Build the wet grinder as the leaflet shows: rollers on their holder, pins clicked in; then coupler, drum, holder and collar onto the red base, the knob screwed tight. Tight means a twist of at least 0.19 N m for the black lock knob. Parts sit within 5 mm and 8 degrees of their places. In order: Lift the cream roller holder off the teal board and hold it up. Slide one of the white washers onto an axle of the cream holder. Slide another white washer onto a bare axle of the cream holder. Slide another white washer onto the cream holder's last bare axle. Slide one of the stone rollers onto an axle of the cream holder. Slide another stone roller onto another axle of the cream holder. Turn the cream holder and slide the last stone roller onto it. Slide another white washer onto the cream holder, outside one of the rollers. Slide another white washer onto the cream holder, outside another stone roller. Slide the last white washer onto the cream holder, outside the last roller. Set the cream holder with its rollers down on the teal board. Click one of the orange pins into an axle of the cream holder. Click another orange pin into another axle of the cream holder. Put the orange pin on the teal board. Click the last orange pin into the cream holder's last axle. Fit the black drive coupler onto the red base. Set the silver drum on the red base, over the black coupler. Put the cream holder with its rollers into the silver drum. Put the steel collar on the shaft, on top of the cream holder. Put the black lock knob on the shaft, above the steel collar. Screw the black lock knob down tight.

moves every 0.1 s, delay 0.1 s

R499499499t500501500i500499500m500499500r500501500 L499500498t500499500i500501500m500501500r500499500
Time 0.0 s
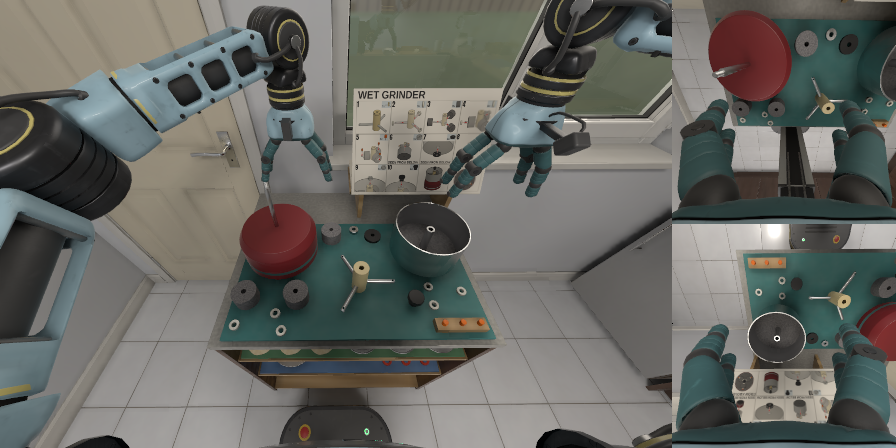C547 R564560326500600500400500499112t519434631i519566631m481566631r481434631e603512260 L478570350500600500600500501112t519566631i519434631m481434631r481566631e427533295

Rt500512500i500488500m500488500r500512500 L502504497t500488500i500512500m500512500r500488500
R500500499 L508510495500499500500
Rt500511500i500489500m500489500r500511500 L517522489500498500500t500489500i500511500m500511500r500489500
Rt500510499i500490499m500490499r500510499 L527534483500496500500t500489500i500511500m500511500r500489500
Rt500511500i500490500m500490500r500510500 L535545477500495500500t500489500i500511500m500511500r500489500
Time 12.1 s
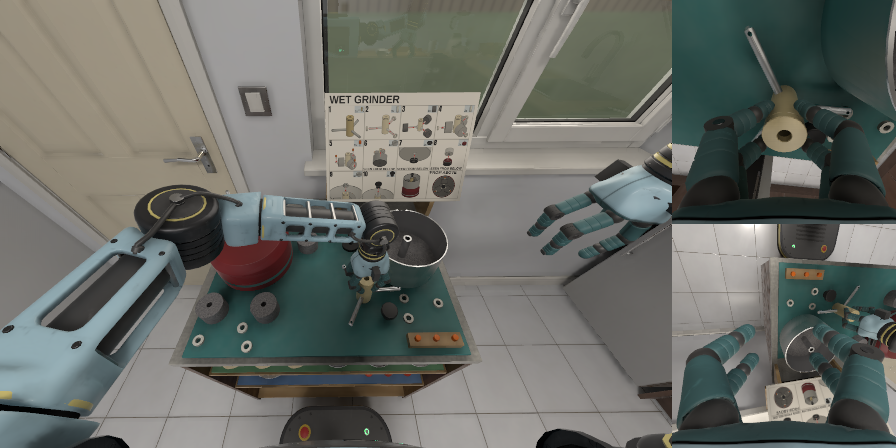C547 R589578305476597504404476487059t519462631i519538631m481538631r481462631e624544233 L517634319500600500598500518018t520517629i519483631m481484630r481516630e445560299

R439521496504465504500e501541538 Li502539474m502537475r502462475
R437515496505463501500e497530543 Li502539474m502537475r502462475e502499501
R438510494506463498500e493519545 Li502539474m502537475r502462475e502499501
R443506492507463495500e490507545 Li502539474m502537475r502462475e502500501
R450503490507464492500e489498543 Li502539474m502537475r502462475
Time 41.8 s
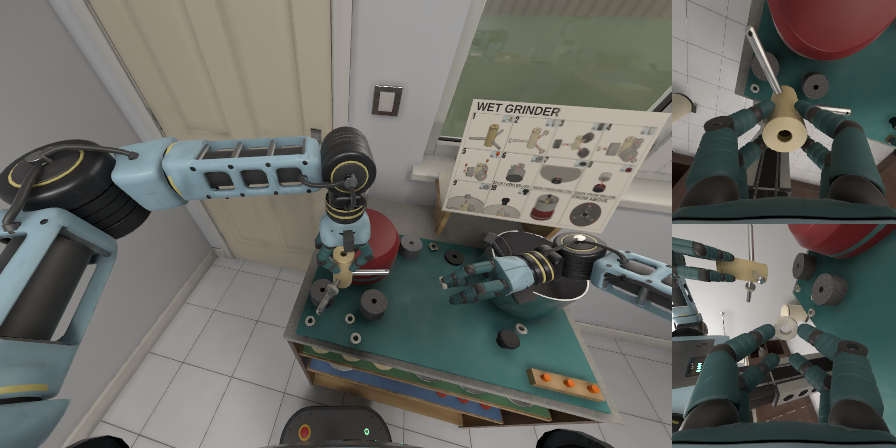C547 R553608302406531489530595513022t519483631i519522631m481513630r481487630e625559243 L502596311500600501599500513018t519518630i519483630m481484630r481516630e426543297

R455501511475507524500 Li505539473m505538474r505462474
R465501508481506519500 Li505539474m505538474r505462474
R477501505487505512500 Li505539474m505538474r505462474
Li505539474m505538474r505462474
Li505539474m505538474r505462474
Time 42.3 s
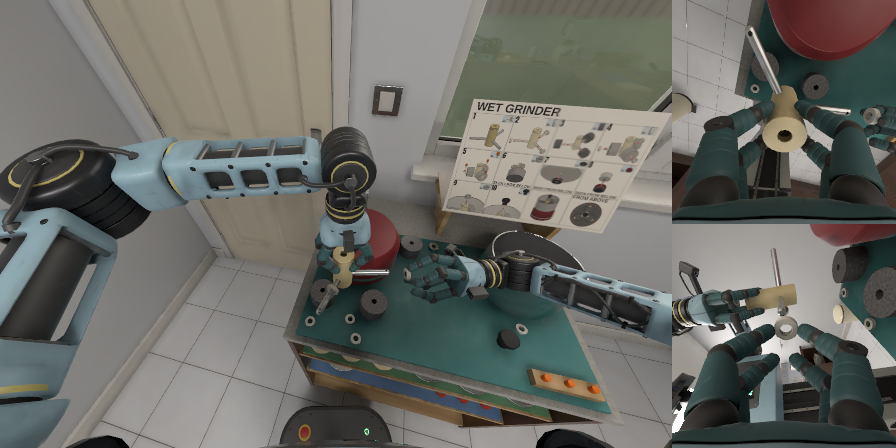C547 R539608307400501493502598483022t519483631i519522631m481513630r481487630e622566253 L502596311500600501599500513018t519518630i519483630m481484630r481516630e426543297

Li505539474m505538474r505462474
Li505539474m505538474r505462474
Li505539474m505538474r505462474
R497499499 Li505539474m505538474r505462474
R492498499500500499500 Li505539474m505538474r505462474
R486496499 Li505539474m505538474r505462474
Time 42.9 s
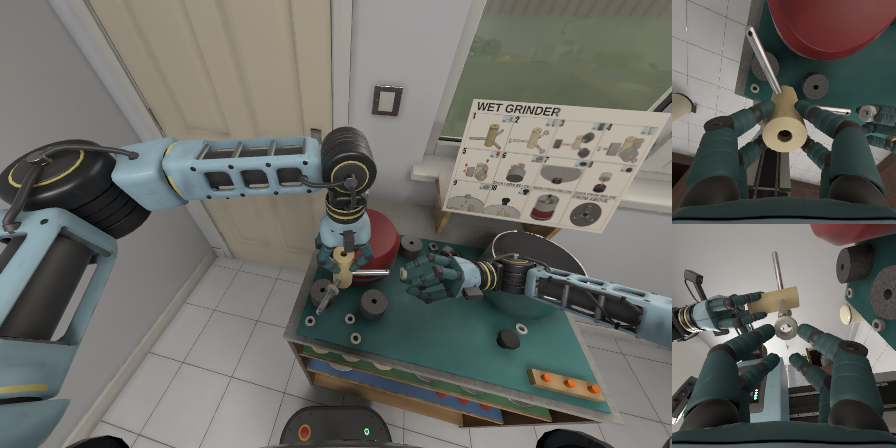C547 R538608307400500494501598481022t519483631i519522631m481513630r481487630e622566253 L502596311500600500599500513018t519518630i519483630m481484630r481516630e426543297

R481496499500499498500 Li505539474m505538474r505462474
R479496499e497501509 Li505539474m505538474r505462474
R480498499e497500510 Li505539474m505538474r505462474
R480499498 Li505539474m505538474r505462474
R476499498 Li505539474m505538474r505462474
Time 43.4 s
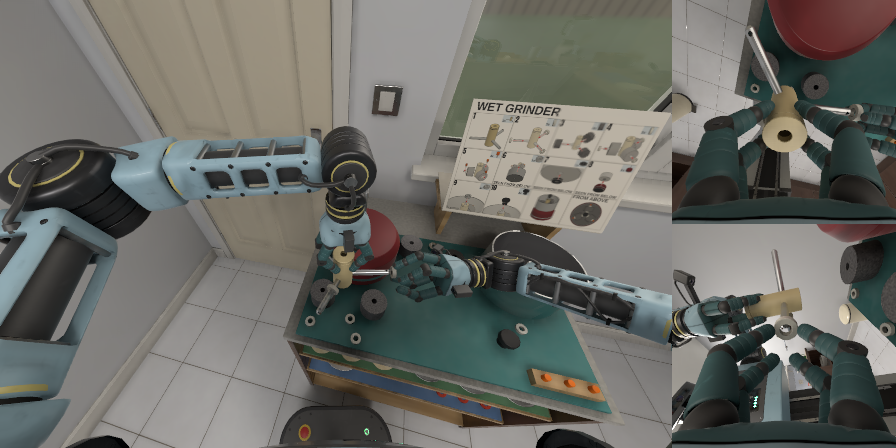C547 R531607307400501493503598481022t519483631i519522631m481513630r481487630e621566256 L502595311500600500599500513018t519518630i519483630m481484630r481516630e426543297

R471499498 Li505539474m505538474r505462474
R467499498 Li505539474m505538474r505462474
R468499498 Li505539474m505538474r505462474
R474499498 Li505539474m505538474r505462474
R482499498 Li505539474m505538474r505462474
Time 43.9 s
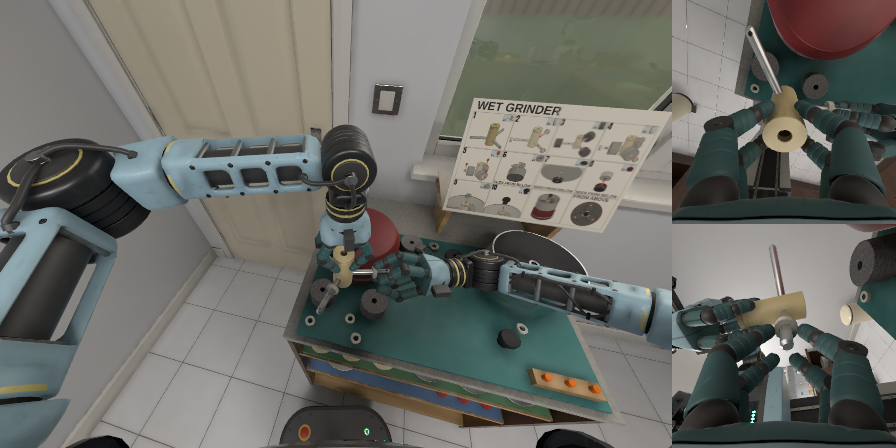C547 R521607307400501493503598481022t519483631i519522631m481513630r481487630e619568260 L502595311500600500599500513018t519518630i519483630m481484630r481516630e426543297

Li505539474m505538474r505462474
Li505539474m505538474r505462474
Li505539474m505538474r505462474
Li505539474m505538474r505462474
Li505539474m505538474r505462474
Li505539474m505538474r505462474
Rt500501500i500498500 Li505539474m505538474r505462474
Rt500499500i500501500 Li505539474m505538474r505462474
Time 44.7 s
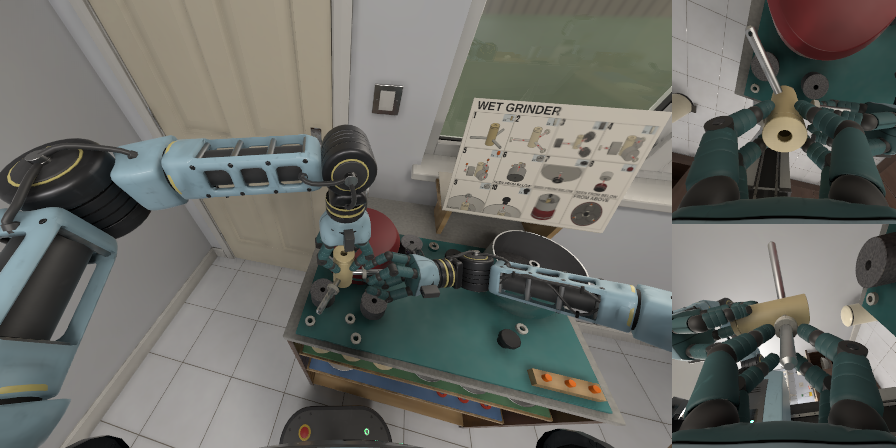C547 R516606307400501493503598481022t519483631i519522631m481513630r481487630e618569262 L502595311500600500599500513018t519518630i519483630m481484630r481516630e426543297

Rt500497500i500503500m500503500r500497500 Li505539474m505538474r505462474
Rt500495500i500505500m500505500r500495500 Li505539474m505538474r505462474
Rt500494500i500505500m500508501r500491501 Li505539474m505538474r505462474
Ri500501500m500508501r500492501 Li505539474m505538474r505462474
Ri500498500 Li505539474m505538474r505462474
